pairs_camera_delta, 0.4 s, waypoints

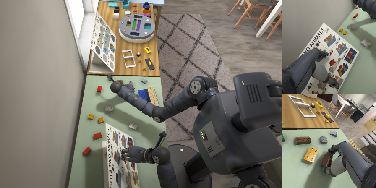R -104 -6 1365, -13 50 86, 78 -49 40, 43, tips 15 19 124, 24 76 125, 6 76 125, -9 40 62, -21 39 56. L -25 310 943, -8 55 83, 94 33 -13, 96, tips 15 12 123, 21 -106 124, 4 -106 125, -13 -107 122, -28 -104 102. Base. Camera 1159, 8 -55 -83

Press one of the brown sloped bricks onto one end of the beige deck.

R: position x=+22 y=-20 z=-23 rotation rx=+0.8 ry=-5.3 rz=-8.1 grip=-15 thumb thumb_x=+1 thumb_y=+18 thumb_z=-4 index index_x=-1 index_y=-10 index_z=-2 middle middle_x=+0 middle_y=-10 middle_z=-3 ring ring_x=-1 ring_y=+0 ring_z=-4 little little_x=+0 little_y=+1 little_z=-3 | L: position x=+0 y=+0 z=+0 | base forward=+0 left=+0 turn_left=+0.0
